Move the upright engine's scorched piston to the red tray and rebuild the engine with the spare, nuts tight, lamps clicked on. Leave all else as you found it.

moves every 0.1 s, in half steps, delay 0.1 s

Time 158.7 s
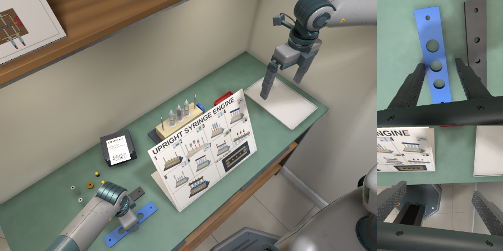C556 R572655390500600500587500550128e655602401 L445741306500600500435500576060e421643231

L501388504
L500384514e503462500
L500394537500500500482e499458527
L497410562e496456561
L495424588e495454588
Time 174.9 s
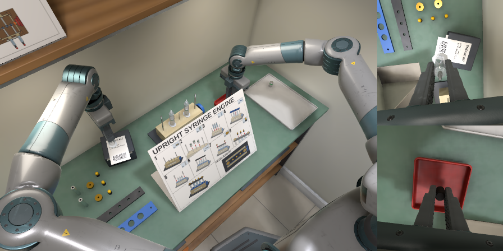C556 R546736442500600499565500424016e622641412 L431683361500600500435500576021e429617276

hold
hold
hold
hold
R501500499500500500510
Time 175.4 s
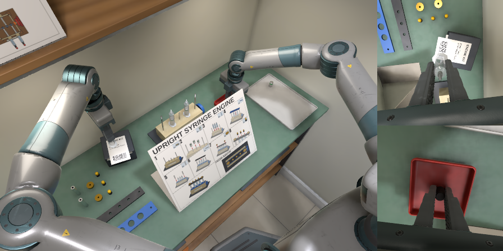C556 R546741442500600500565500424016e621644412 L431683361500600500435500576021e429617276

hold
hold
hold
R501496499
R503484500
R503468500
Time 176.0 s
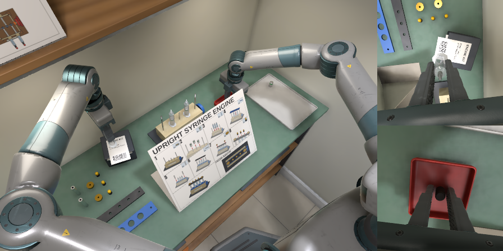C556 R546741442500600500565500424026e621644412 L431683361500600500435500576021e429617276

R506448500
R508436500500500500512
R523440508
R538454521
R564474535
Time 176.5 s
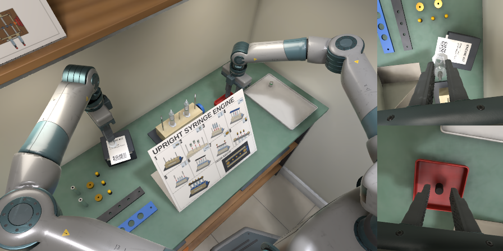C556 R549729444500600500565500424038e625638413 L431683361500600500435500576021e429617276

R582486545e552496501
R598490555e559496500
R605490559
R606490560
R608492559
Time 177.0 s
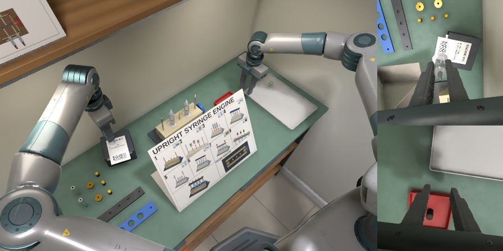C556 R567727454500600500565500424038e637636412 L431683361500600500435500576021e429617276

R608492559
R608492559
R605492559
R598494555
R584502546e521508496
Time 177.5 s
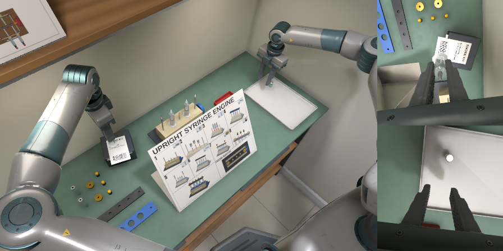C556 R590726468500600499565500424038e650638411 L431683361500600500435500576021e429617276

R567514535
R543526522
R523532511
R508522503
hold
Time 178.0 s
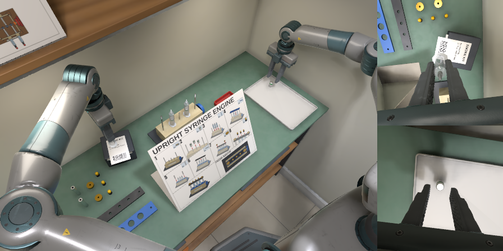C556 R601731474500600499565499424038e654641410 L431683361500600500435500576021e428617276

R500500497
hold
hold
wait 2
R501482499
R501462499
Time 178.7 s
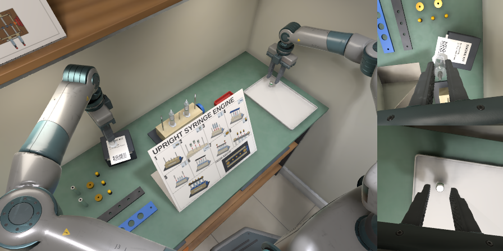C556 R601731474500600500565500424038e654641410 L431683361500600500435500576021e429617276

R500432497
R500412497500500500540
R500416497500500500540
R500436497500500500540
R500464497500500500540
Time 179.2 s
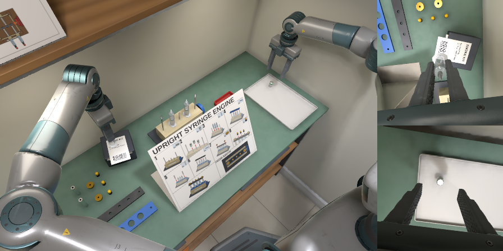C556 R601717474500600500565500424078e656634410 L431683361500600500435500576021e429617276

R500482497500500500540
hold
hold
hold
hold
hold
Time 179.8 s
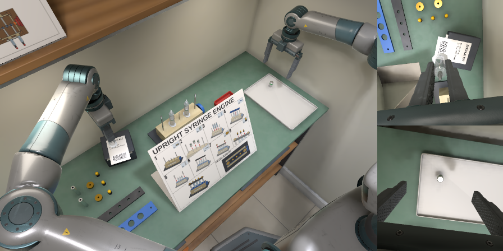C556 R601714474500600500565500424127e656633409 L431683361500600500435500576021e429617276

R501514499500500500460
R501532499500500500460
R503564497500500500460
R503582497500500500460e483536506
R503580497500500500463
R501560499
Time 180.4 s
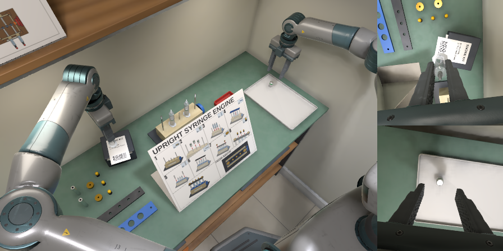C556 R601723474500600500565500424047e656638410 L431683361500600500435500576021e429617276

R500532497
hold
hold
R503498497
hold
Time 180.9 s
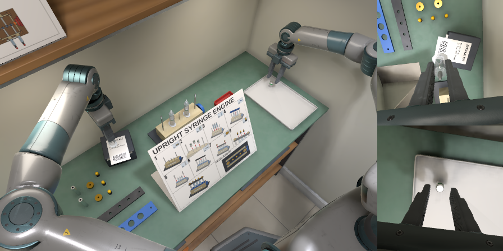C556 R601731474500600500565500424038e654641410 L431683361500600500435500576021e429617276

hold
hold
R500482497
R500464497
R500434497
R500414497500500500540
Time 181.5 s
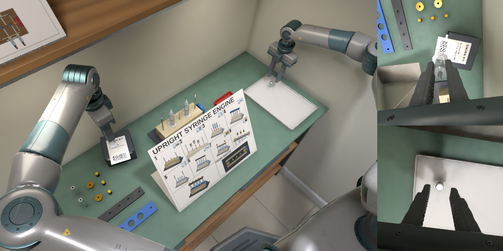C556 R602726474500600500565500424038e655639410 L431683361500600500435500576021e429617276

R500414497500500500540
R500434497500500500540
R501462499500500500540
R501482499500500500540
R501494499500500500514
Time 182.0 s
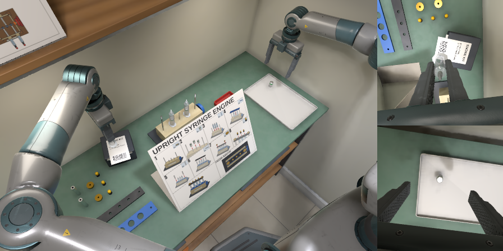C556 R601714474500600500565500424124e657633409 L431683361500600500435500576021e429617276

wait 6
R500498497
R499498496
hold
R500498497
hold
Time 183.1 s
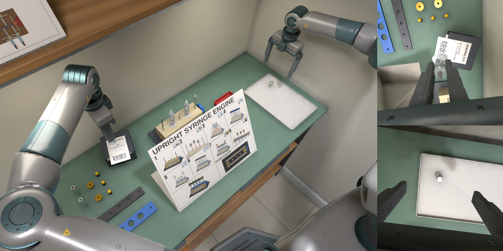C556 R601714474500600500565500424127e657633409 L431683361500600500435500576021e429617276

hold
R500514497500500500460
R500532497500500500460
R500562497500500500460
R501582499500500500460
R501580499500500500460
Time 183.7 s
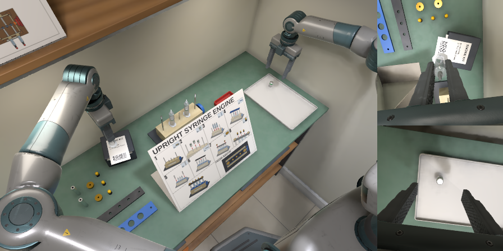C556 R601721474500600500565500424070e656636410 L431683361500600500435500576021e429617276

R501560499501500499482
R500532497
hold
hold
hold
